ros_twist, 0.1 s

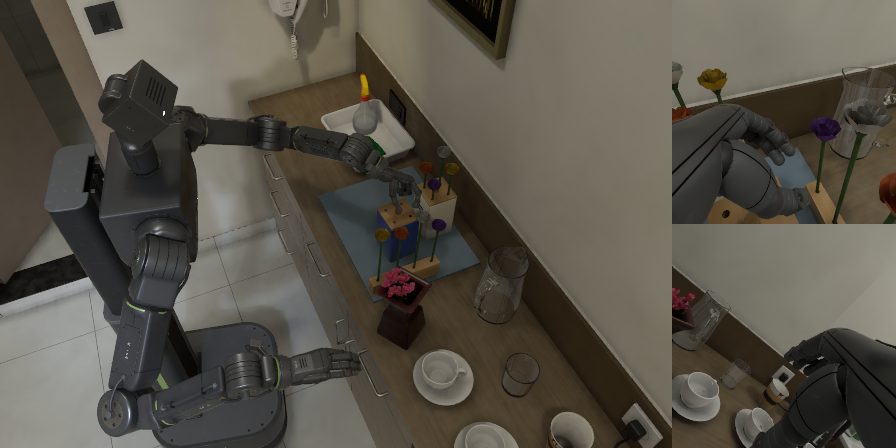R 389 -429 294, 53 5 -85, 84 8 53, 81, tips 13 -10 103, 18 89 104, 3 90 105, -11 90 102, -24 88 86. L 653 27 235, 11 -61 -78, -98 -18 0, 31, tips 12 -18 105, 20 -61 105, 5 -61 105, -8 -34 56, -18 -33 50. Base. Camera 347 -972 1394, 7 64 -76, 99 -16 -4

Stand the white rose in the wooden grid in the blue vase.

right_twist: {linear: {x: 0.000, y: 0.000, z: 0.000}, angular: {x: 0.00, y: 0.00, z: 0.00}}
right_gripper: {position: 0.081}
right_thumb: {thumb_x: 0.000, thumb_y: 0.000, thumb_z: 0.000}
right_index: {index_x: 0.000, index_y: 0.000, index_z: 0.000}
right_middle: {middle_x: 0.000, middle_y: 0.000, middle_z: 0.000}
right_ring: {ring_x: 0.000, ring_y: 0.000, ring_z: 0.000}
right_little: {little_x: 0.000, little_y: 0.000, little_z: 0.000}
left_twist: {linear: {x: 0.012, y: -0.057, z: 0.024}, angular: {x: -0.52, y: -0.14, z: 0.08}}
left_gripper: {position: 0.030}
left_thumb: {thumb_x: 0.000, thumb_y: 0.000, thumb_z: 0.000}
left_index: {index_x: 0.000, index_y: 0.000, index_z: 0.000}
left_middle: {middle_x: 0.000, middle_y: 0.000, middle_z: 0.000}
left_ring: {ring_x: 0.000, ring_y: 0.000, ring_z: 0.000}
left_little: {little_x: 0.000, little_y: 0.000, little_z: 0.000}
cmd_vel: {linear: {x: 0.000, y: 0.000}, angular: {z: 0.00}}
